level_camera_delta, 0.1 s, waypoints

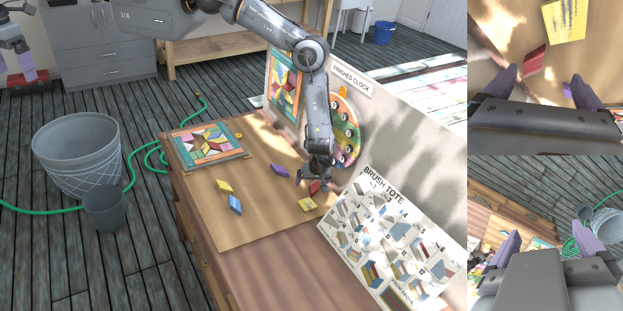R -547 399 822, 0 100 0, -91 0 41, 94. L 307 949 1005, 0 93 38, -100 0 2, 94. Base. Camera 1034, 0 63 78, 100 -1 0

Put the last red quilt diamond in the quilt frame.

R500501500 L505520510500500500500 B500500500
